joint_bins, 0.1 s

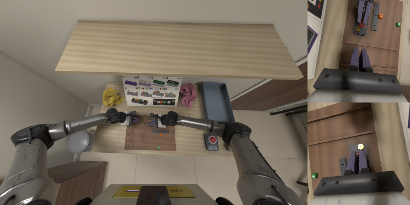R joints 39 31 -89 98 -122 34 -24, 360 -2 59, 2 65 -76, 100 -4 -1, 7. L joints 44 49 -91 106 -97 32 -50, 363 127 98, -3 -67 -74, -100 3 0, 7. Torso joints 490. Base. Head 0 69. Camera 216 0 834, 36 0 -93, 0 -100 0

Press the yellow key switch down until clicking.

129 129 129 132 127 131 130 23 128 128 128 128 128 128 128 23 128 128 128 128 128 128
